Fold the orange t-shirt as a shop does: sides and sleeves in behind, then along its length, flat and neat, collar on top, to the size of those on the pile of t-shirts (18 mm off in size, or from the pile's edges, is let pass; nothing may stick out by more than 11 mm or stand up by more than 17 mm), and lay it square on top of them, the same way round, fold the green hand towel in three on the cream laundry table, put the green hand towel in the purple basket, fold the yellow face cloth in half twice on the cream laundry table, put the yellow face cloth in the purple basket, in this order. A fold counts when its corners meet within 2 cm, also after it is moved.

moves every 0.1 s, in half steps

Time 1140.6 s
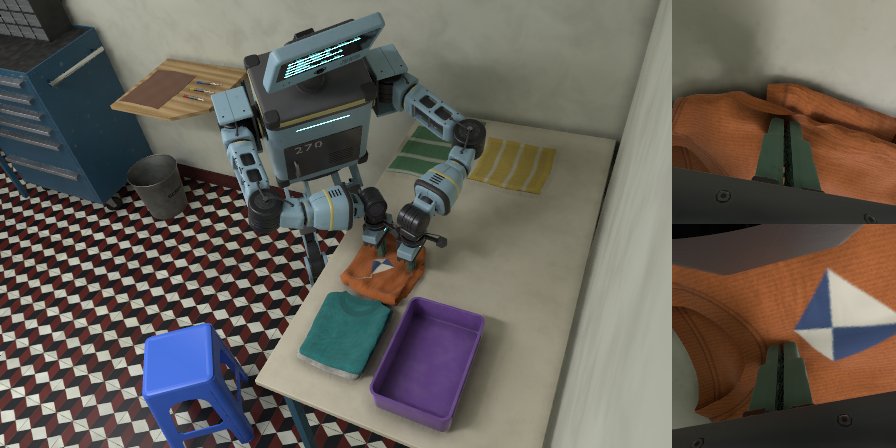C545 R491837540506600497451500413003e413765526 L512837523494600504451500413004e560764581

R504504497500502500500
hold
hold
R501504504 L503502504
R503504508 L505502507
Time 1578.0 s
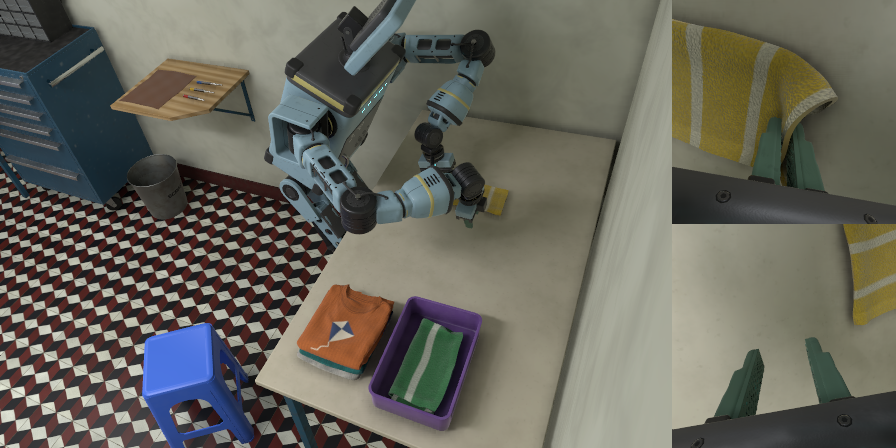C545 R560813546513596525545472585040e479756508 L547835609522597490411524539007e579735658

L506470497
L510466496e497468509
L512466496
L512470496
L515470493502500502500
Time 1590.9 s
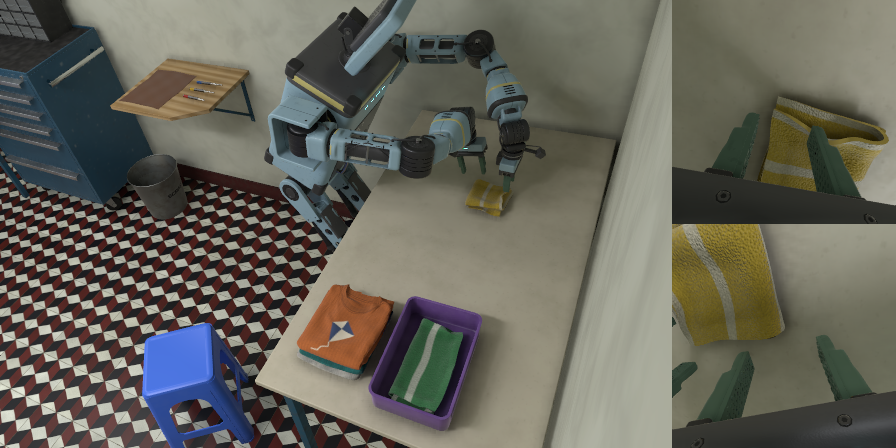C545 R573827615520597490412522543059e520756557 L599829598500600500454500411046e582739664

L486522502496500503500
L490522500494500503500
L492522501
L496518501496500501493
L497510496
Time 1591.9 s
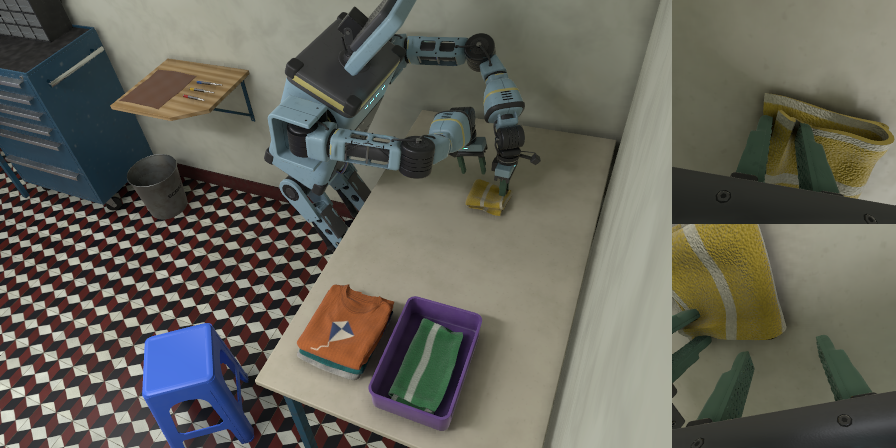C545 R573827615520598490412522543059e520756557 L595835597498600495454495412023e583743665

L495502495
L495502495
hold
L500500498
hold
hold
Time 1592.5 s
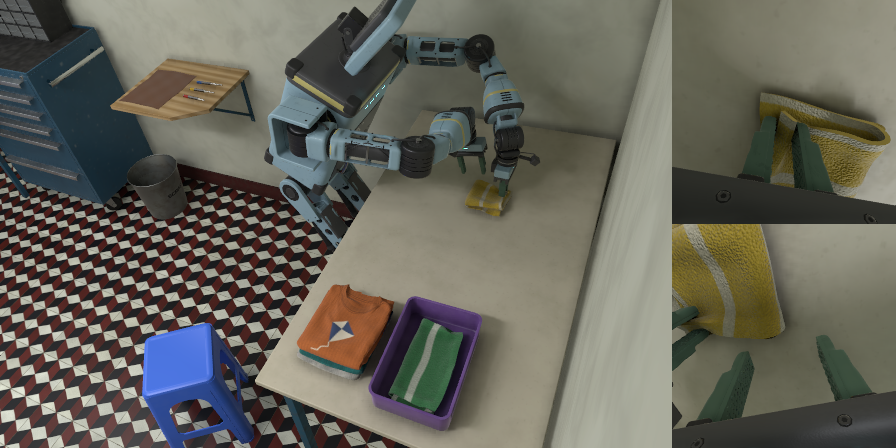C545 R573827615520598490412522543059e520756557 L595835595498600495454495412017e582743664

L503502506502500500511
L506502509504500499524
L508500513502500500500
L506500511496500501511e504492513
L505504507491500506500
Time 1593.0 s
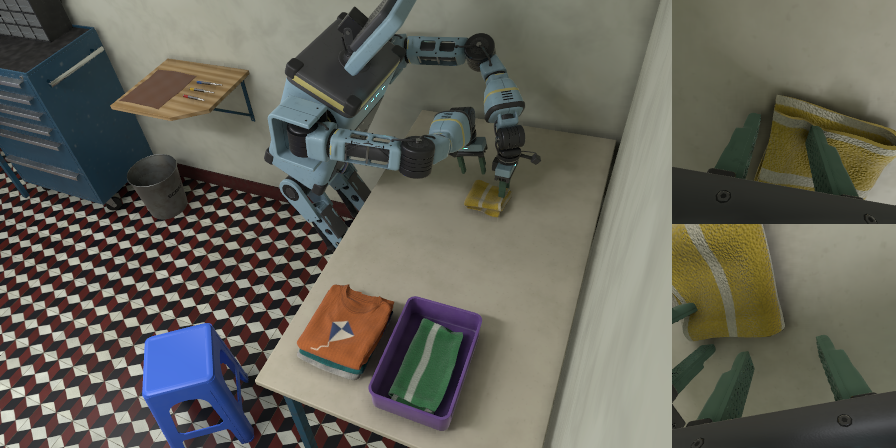C545 R573827615520598490412522543059e520756557 L596835598498600495454495412043e583742665

L503504504485500509494
L500504500487500506500
L499502496490500504490
L497500492494500503500
L497500492495500505493
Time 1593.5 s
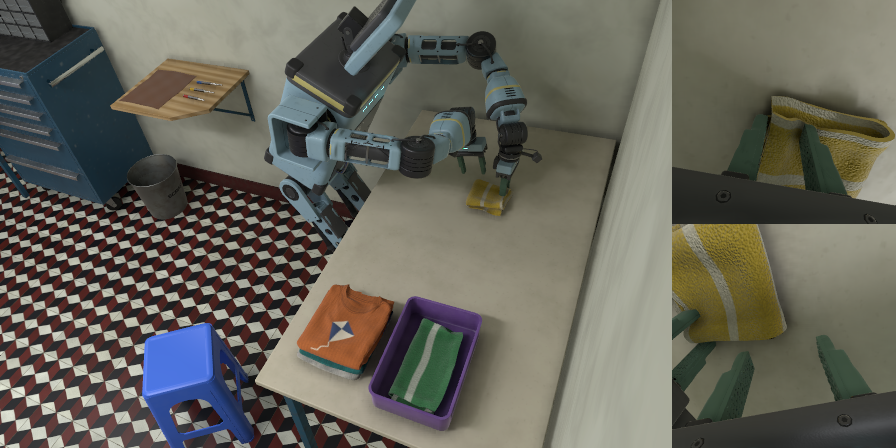C545 R572827615520598490412522543059e520756557 L596836597493599485454484413031e584744671

L497500494495500505500
L497500494494500503494
L495500493494500503500
L495500495496500503500
hold
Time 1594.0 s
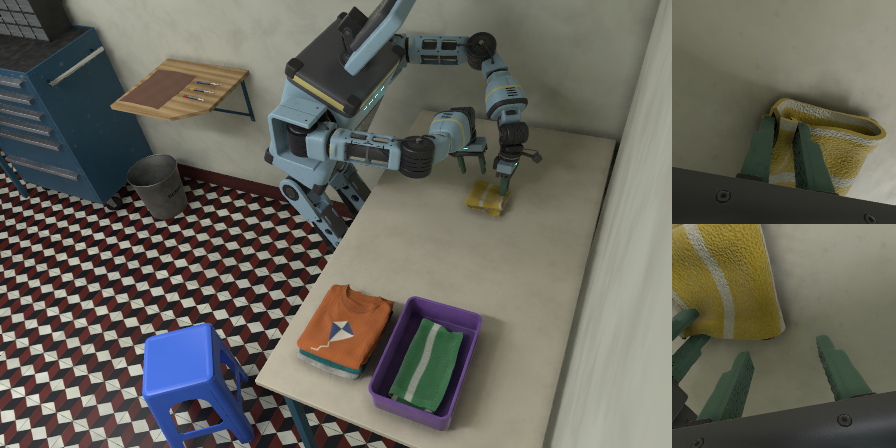C545 R573827615520598490412522543059e520756557 L595836596490598481455478414018e585746672

hold
hold
L497498494500500500491
L494494489500500500491
L496488490502500498494
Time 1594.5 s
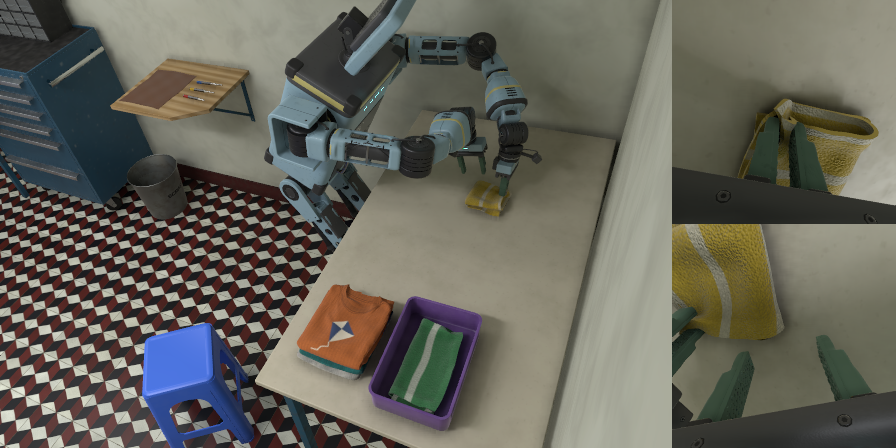C545 R573827615520598490412522543059e520756557 L594835594490598481455478414010e585746671

L498484498505500495495
L496482503511500494500
L492482503513500494500
L489488506513500494500
L487496506511500494500
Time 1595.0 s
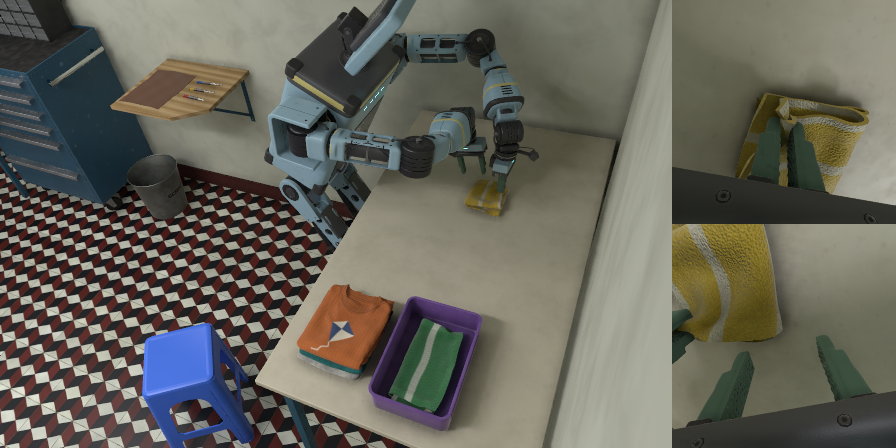C545 R573827615520598490412522543059e520756557 L592831595495599490454489412008e583740667

L492508503511500494500
L498514500513500494500
L500518500511500494500
L500516500509500494508
L503512506
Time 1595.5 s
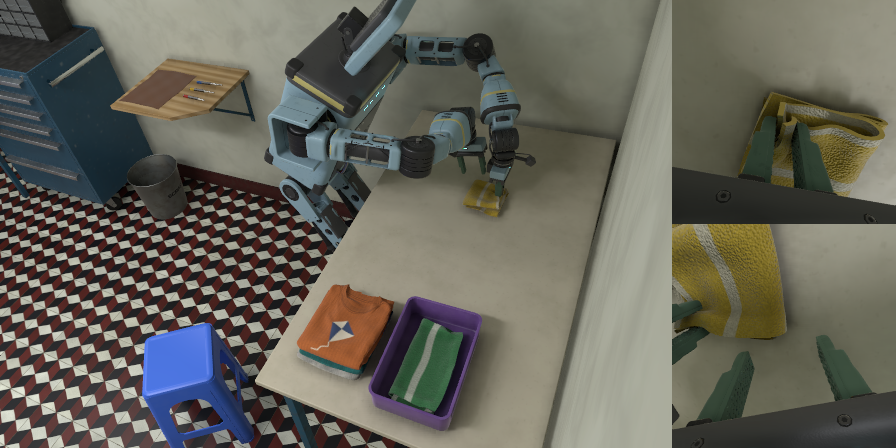C545 R573827615520598490412522543059e520756557 L591834595500600500453500411016e581741661

L506504509506500497512
L508500511508500497500
L506498511507500495513
L506498513507500495500
L506496511508500497504
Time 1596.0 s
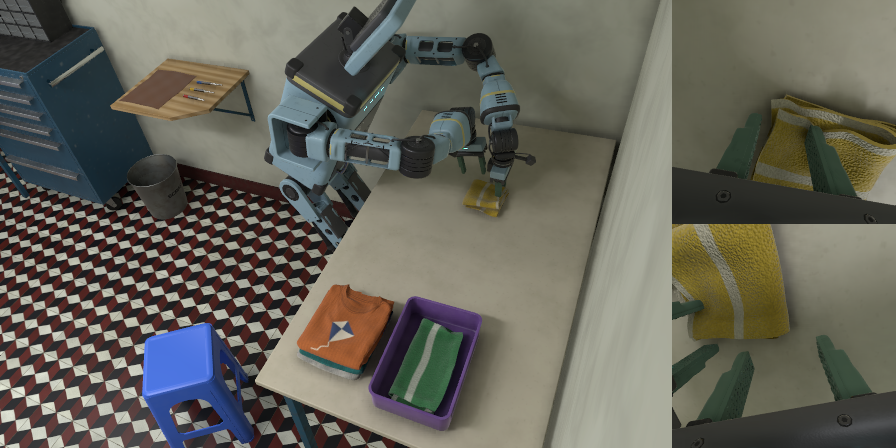C545 R573827615520597490412522543059e520756557 L593834599504600506454507412046e581740660

L506490509
L505484505
L504476501496500501500
L502474500494500503500
L502482500
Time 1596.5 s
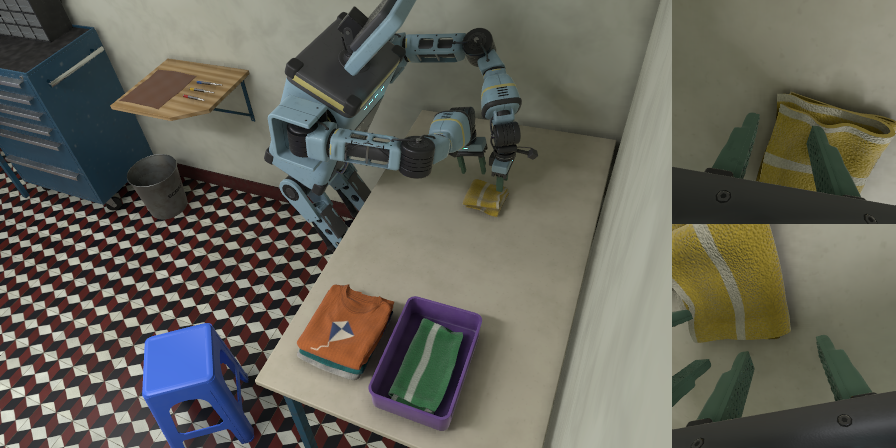C545 R573827615520597490412522543059e520756557 L594829600503600505454506411046e581737662

hold
hold
R499500496 L505494503
R497502492 L509488507500502500503
R494502487 L516480510502500498500
R491502483500500500497 L518474513504500497500
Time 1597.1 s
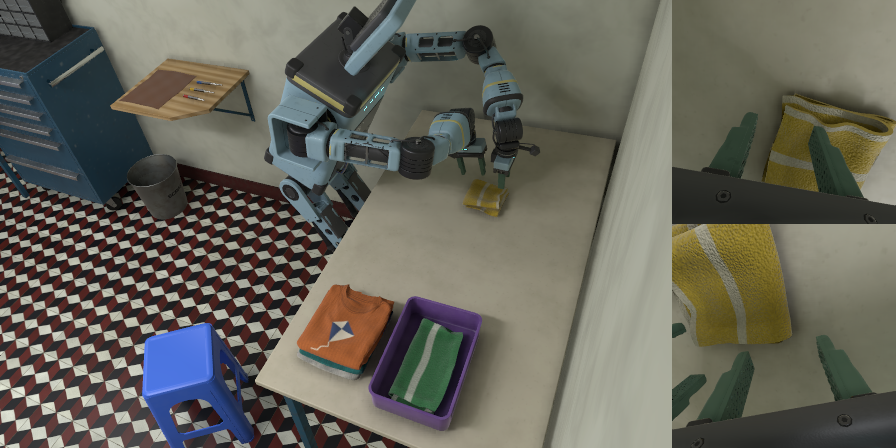C545 R572827614520597490412522543059e520756555 L596826601503600506453507412049e581735664

R491502479 L523468517504500499500
R490504477 L526468520504500499503
R492504477 L526468522504500497500
R492504477e492494479 L528470522506500497500
R490506477e493494481 L528470524
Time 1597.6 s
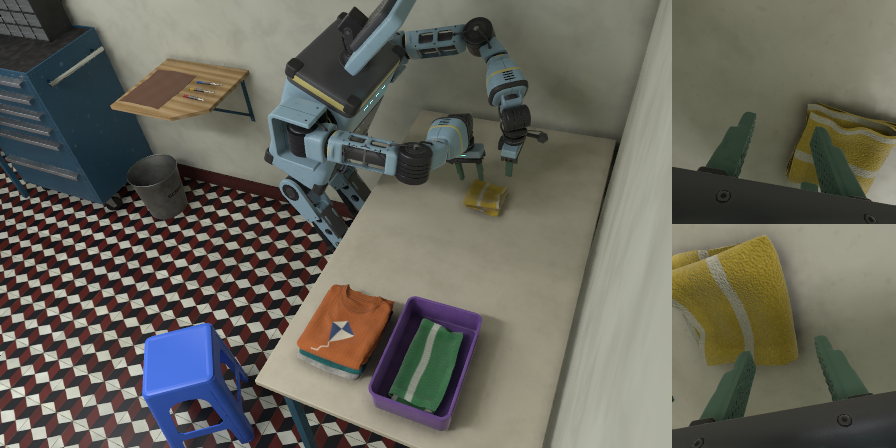C545 R570828608520597490412522543056e518756549 L603817606505599509454511412052e582730668

R490508477500500502500 L528472524504500497505
R492506479 L529472526504500497500
R492508479502502502500 L529476528
R492508479 L527478526504500499500
R493506481 L524480522504500497503
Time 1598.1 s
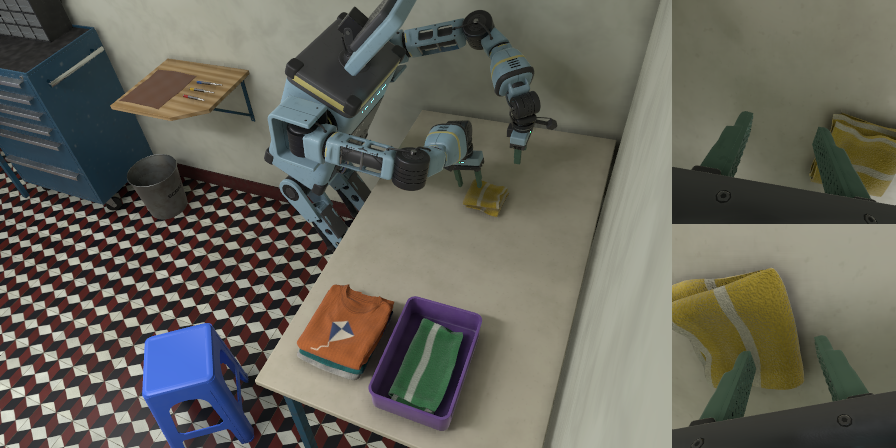C545 R567830602519598491413521544056e515756544 L611810613506599513454514412057e583727673

R495506485 L519484517
R496504490 L514490514
R497502496 L507496507
hold
hold
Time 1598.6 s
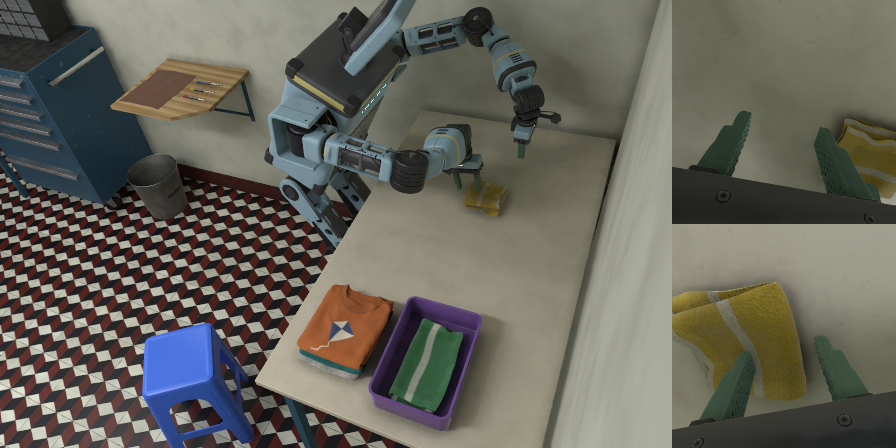C545 R566831600519598491412521544056e514756542 L614808616507599513454515413060e583726675

hold
hold
R502508498
R502516498500502500497
R500522498 L500500500
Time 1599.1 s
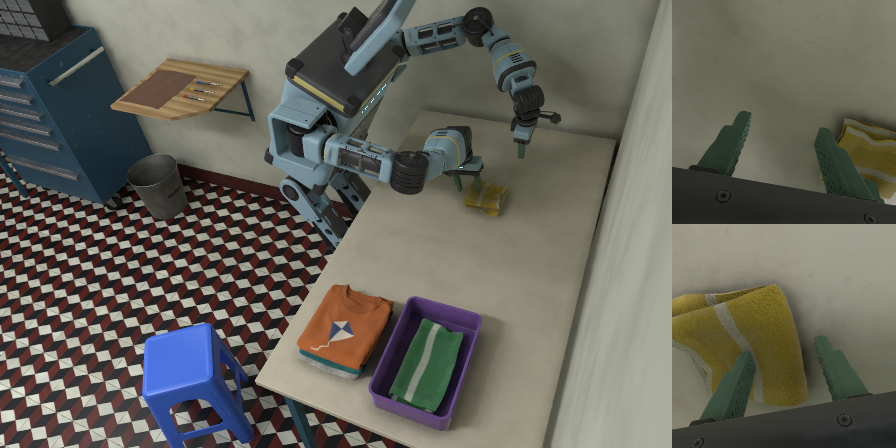C545 R567833599519598491413521544056e514757542 L614808616507599514454515413060e583726675

R500522500
R502520500
R502516500
R504508499498498498490
R506502497497500496487
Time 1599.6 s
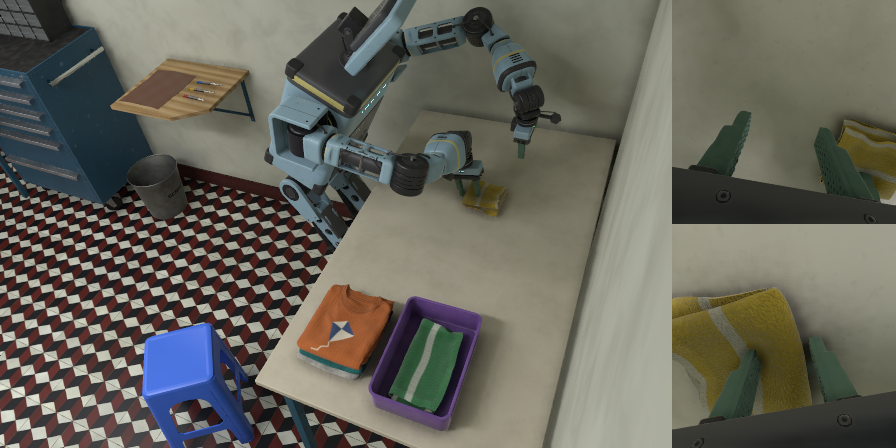C545 R567837599520598490413522544040e514760543 L614808616507599514454515413060e583726675

R506500497497500494500
R506502497497500494494
R506500497497500492500
R506500497496500490494
R507500495494500491500
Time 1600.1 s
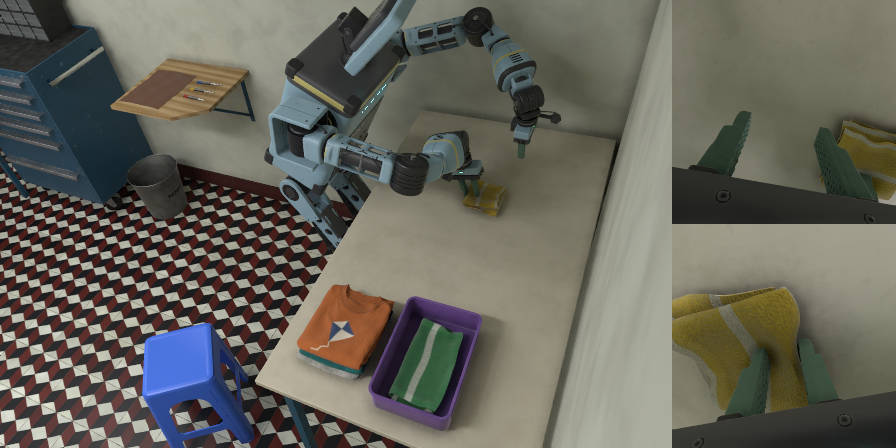C545 R569837598527596487415530543028e514759543 L614808616507599513454515413060e583726675

R507500495494500489493
R506500497494500487500
R506500497492500487495
R506500497492500487500
R506500497494500489491
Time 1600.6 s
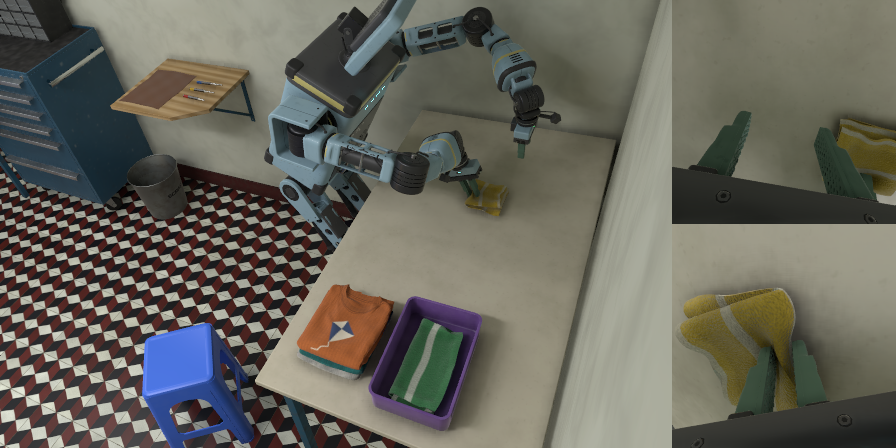C545 R570837597538591481419542541012e514759544 L614808616507599513454515413060e583726675

R506498497497500492492
R506496497497500496495
R504498497500500498495
R502500498500500498495
R500502498500500500495
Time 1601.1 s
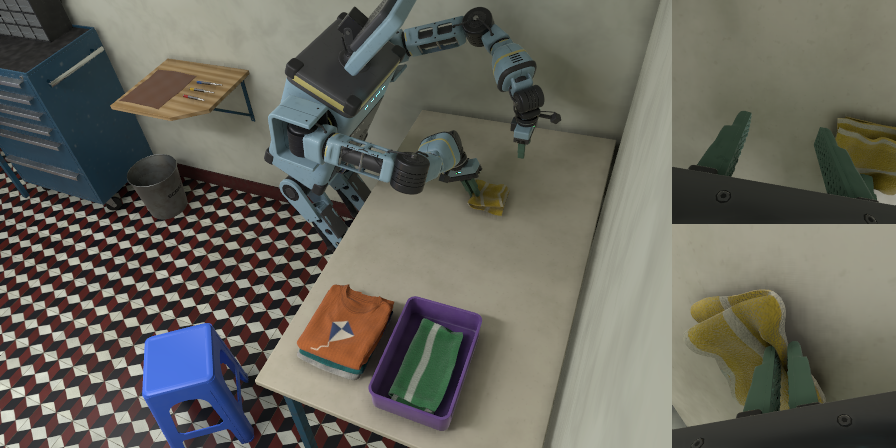C545 R571836597541589480420545540009e514759544 L614808616507599513454515413060e583726675

R500502500
hold
hold
R500496500
R502490500
R504484497
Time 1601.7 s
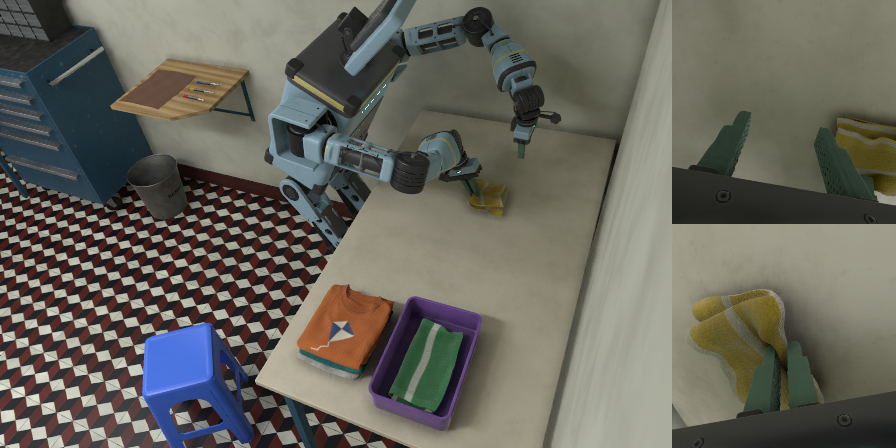C545 R571835597540589480420545540008e514758544 L614808616507599514454515413060e583726675

R504478497
R506474497
R508472497
R509472494500500502500
R511474494503500504500
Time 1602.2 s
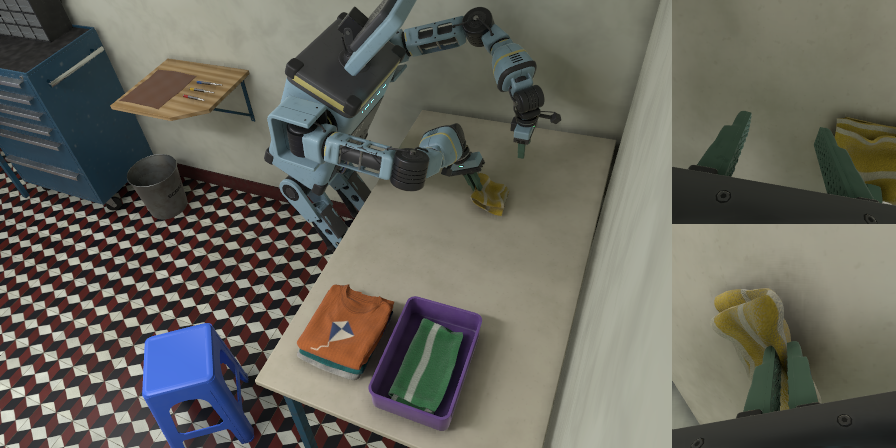C545 R573828596539590480420544540008e514754542 L614808616507599513454515413060e583726675

R513474494503500504500e499478496
R515474493503500504500
R515474491501500504500
R513474492501500504500
R511472492503500506500
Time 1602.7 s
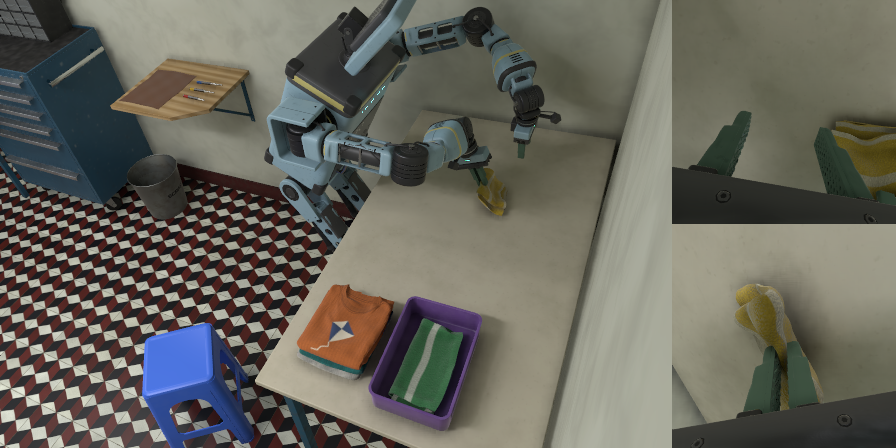C545 R577821594536591482418541541008e514749542 L614808616507599514454515413060e583726675

R509474494503500506500
R509474494503500506500
R509474494503500506500
R509476492503500506500
R507478493503500506500
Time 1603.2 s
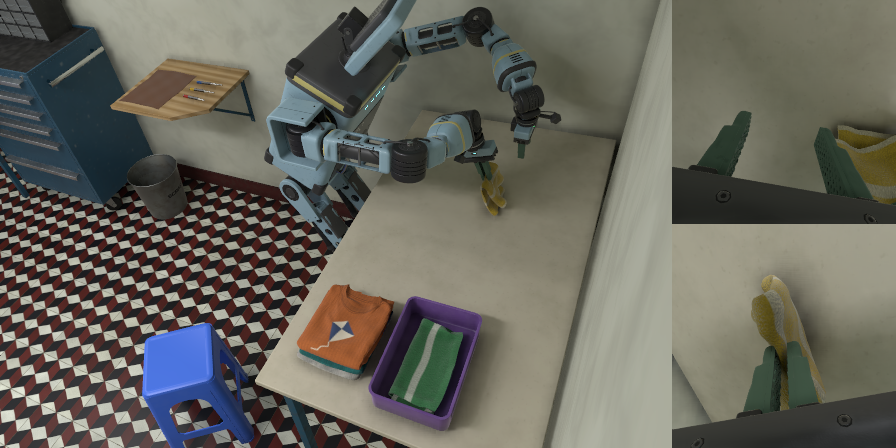C545 R579814592531594484416535542008e514746542 L614808616507599514454515413060e583726675

R505482495503500506500
R504488497
R502494498
hold
hold
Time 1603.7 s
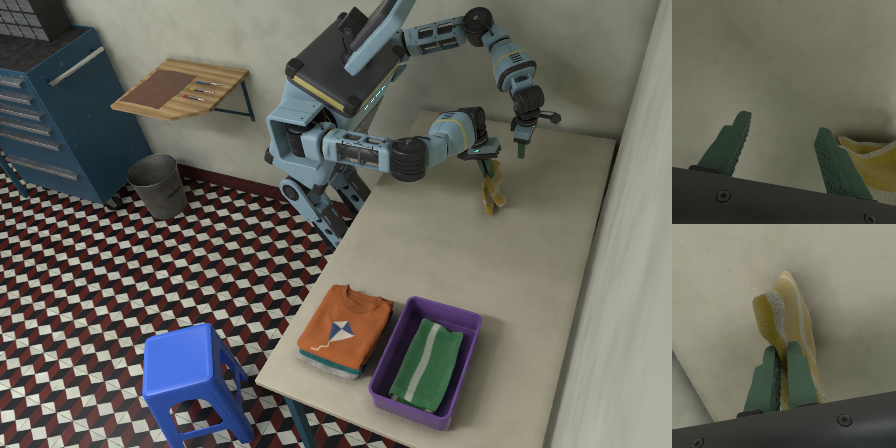C545 R580811591529595485416533542008e514745541 L614808616507599514454515413060e583726675

hold
hold
hold
hold
R499490496
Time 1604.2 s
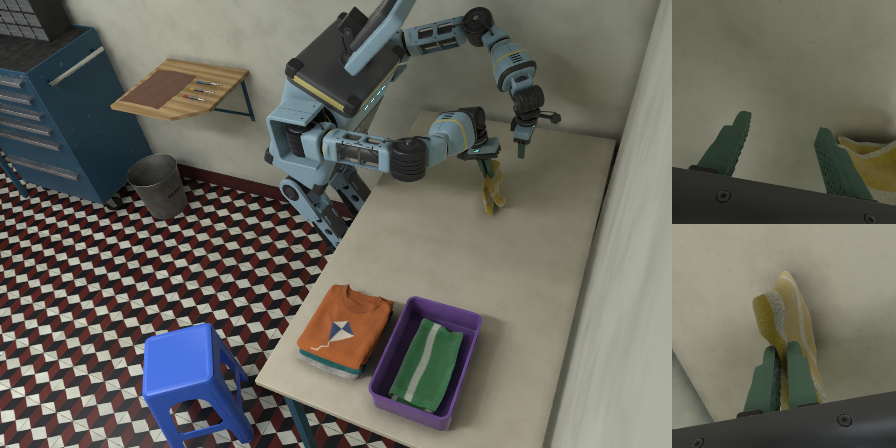C545 R580811591529594485416533542008e514745541 L614808616507599514454515413060e583726675

R499478492
R498466486
R495460481
R493456473
R495456466
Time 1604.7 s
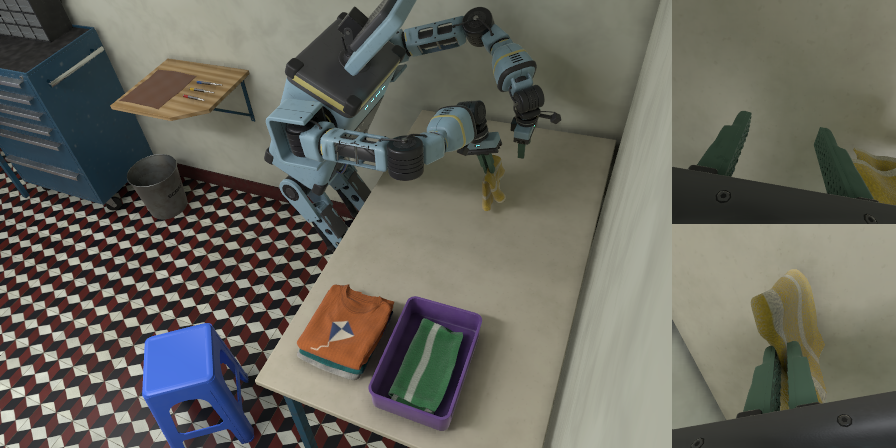C545 R580802586529594485416533542008e511740537 L614808616507599513454515413060e583726675

R494460463
R493464457500498500500
R490468453500496500500
R490470449500496500500
R489472445500496500500
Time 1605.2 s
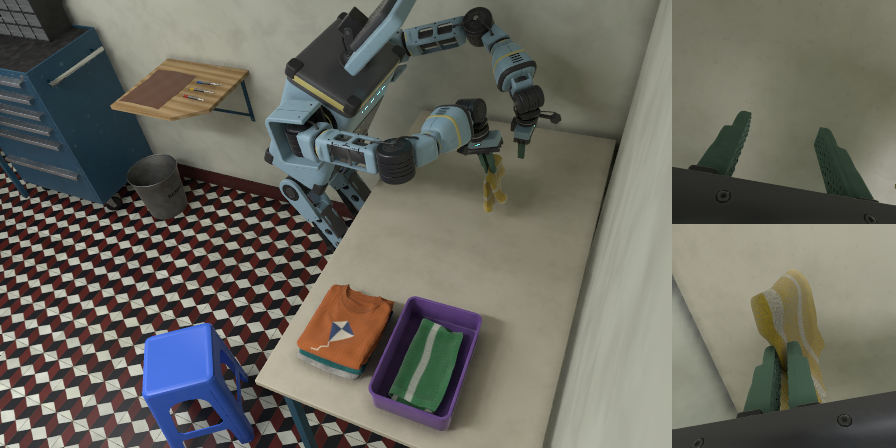C545 R578792574530594486415533541008e504735529 L614808616507599513454515413060e583726675

R489476443500496500500
R491480443e467488469
R491484443500496500500e467488471
R491488445
R491494445500496500500
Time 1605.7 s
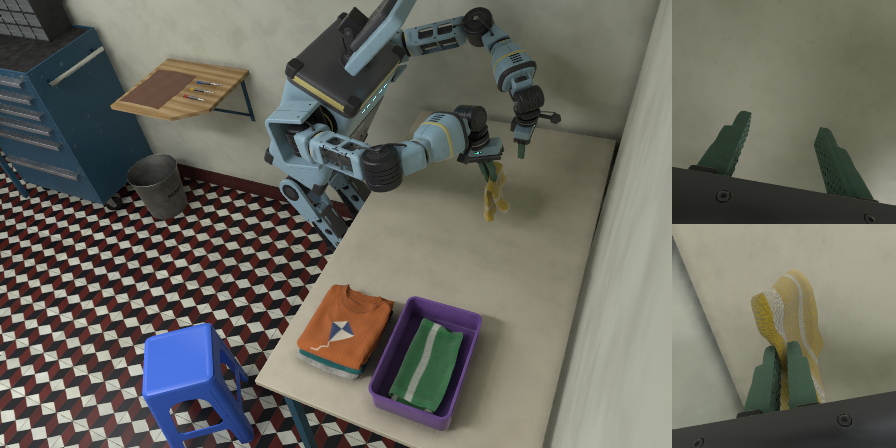C545 R575787558531594487414534538008e495733520 L614808616507599514454515413060e583726675

R493492444498496498500
R493494442498496498500
R493494442500496500500
R494496440500496500500
R494496440500496500500
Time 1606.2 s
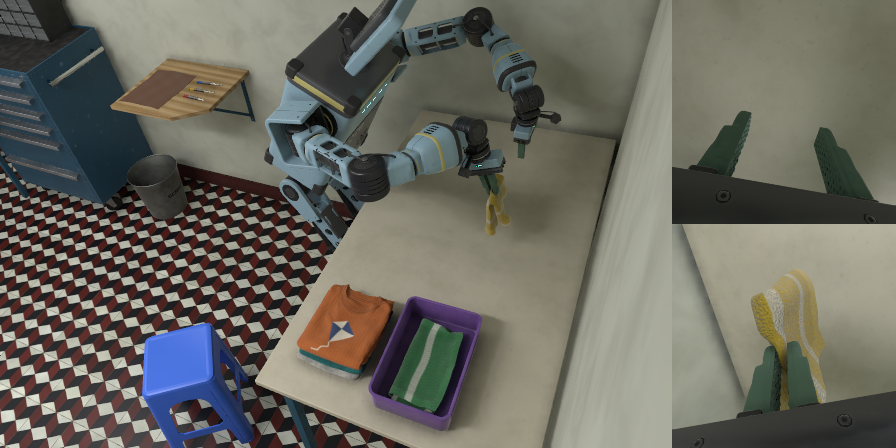C545 R573785543532594487413535535008e487734513 L614808616507599513454515413060e583726675

R495496442500496500500
R495498446500496498500
R496500452
R496498460498498500500
R498498474498496500500
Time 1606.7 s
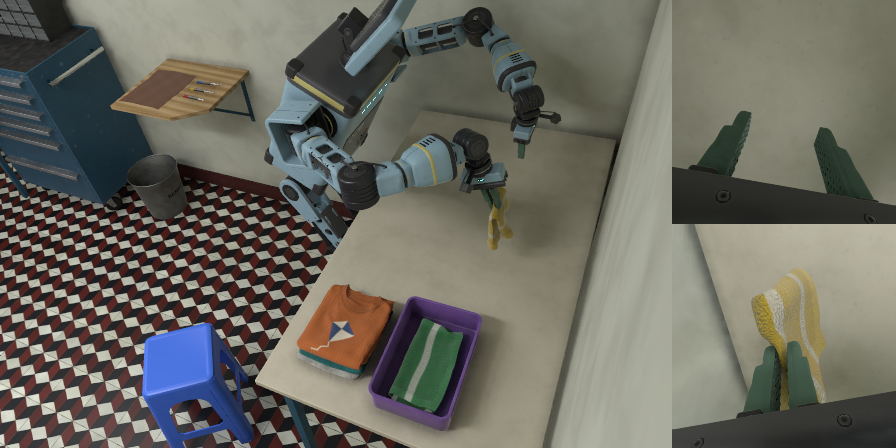C545 R572785529533593488412536533008e481736510 L614808616507599514454515413060e583726675

R500500486
hold
hold
hold
hold
